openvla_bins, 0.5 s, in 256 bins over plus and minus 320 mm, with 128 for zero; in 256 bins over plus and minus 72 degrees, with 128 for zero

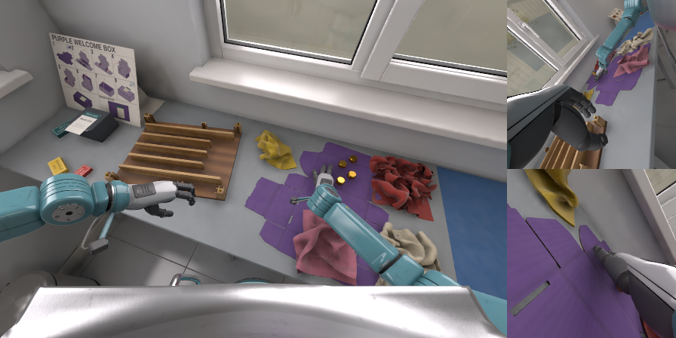R 253 87 751, 23 48 85, 34 -86 39, 30, tips 56 104 74, 28 145 95, 5 155 101. L -191 98 524, 18 46 87, -85 52 -10, 45, tips 15 -17 124, 21 -77 125, 5 -77 125. Base. Head 0 56. Camera 1426, 0 -56 -83

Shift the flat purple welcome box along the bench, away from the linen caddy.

126 133 125 128 128 128 75 128 128 128 127 128 129 128 127 129 128 128 128 128 128 128 119 128 128 128 128 128 128 128 128 128 128 128 128 128 128
